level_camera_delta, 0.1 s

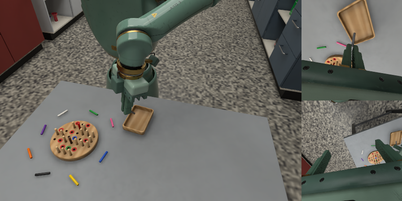R -230 194 653, 0 100 0, 94 0 -34, 110. L -55 424 406, -12 99 -7, 54 0 -84, 4. Camera 497, 2 69 72, 100 -3 0

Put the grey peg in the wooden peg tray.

R500500500 L518518507507500488496
